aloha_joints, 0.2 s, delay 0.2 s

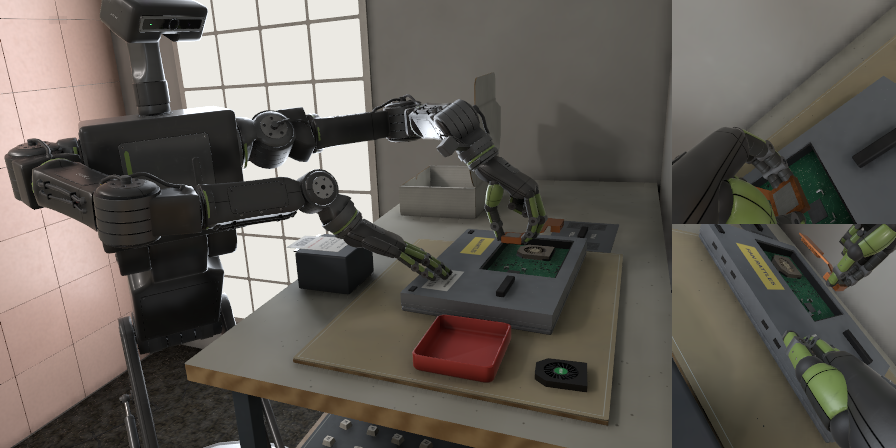R joints 83 -19 -94 75 -118 52 -143, 358 309 882, 1 5 -100, 40 91 5, 30, tips 55 104 74, 26 143 97, 4 154 101, -17 145 97, -39 121 88. L joints 37 90 -32 106 62 -72 55, 440 519 959, 1 -1 -100, -82 -58 0, 27, tips 15 -27 124, 21 -69 124, 7 -69 125, -11 -43 56, -22 -42 51. Torso joints 370. Base. Camera 1193 -136 1290, -88 37 -29, 41 91 -8
[0.645, 1.571, -0.559, 1.854, 1.086, -1.252, 0.967, 0.28, 0.015, -0.027, 0.124, 0.021, -0.069, 0.124, 0.007, -0.069, 0.125, -0.011, -0.043, 0.056, -0.022, -0.042, 0.051, 1.452, -0.339, -1.644, 1.302, -2.056, 0.912, -2.502, 0.31, 0.055, 0.104, 0.074, 0.026, 0.143, 0.097, 0.004, 0.154, 0.101, -0.017, 0.145, 0.097, -0.039, 0.121, 0.088, 0.370, 0.000, 0.000, 0.000]

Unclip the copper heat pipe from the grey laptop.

[0.628, 1.627, -0.577, 1.928, 1.098, -1.231, 1.032, 0.13, 0.018, -0.065, 0.106, 0.022, -0.052, 0.119, 0.005, -0.047, 0.115, -0.011, -0.044, 0.055, -0.021, -0.041, 0.051, 1.477, -0.382, -1.628, 1.224, -1.931, 0.999, -2.591, 0.15, 0.055, 0.104, 0.074, 0.027, 0.144, 0.096, 0.007, 0.126, 0.123, -0.018, 0.145, 0.098, -0.040, 0.122, 0.086, 0.370, 0.000, 0.000, 0.000]
